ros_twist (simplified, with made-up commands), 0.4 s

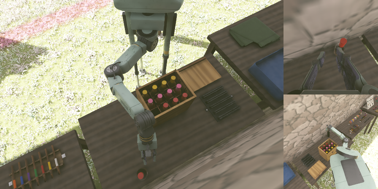R 954 83 1031, 57 13 -81, 21 -98 -1, 34. Base. Camera 960 98 1860, -38 -10 -92, -12 99 -6

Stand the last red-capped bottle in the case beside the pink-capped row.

twist: {linear: {x: 0.159, y: -0.074, z: -0.024}, angular: {x: -0.01, y: -0.01, z: -0.17}}
gripper: {position: 0.034}
cmd_vel: {linear: {x: 0.000, y: 0.000}, angular: {z: 0.000}}
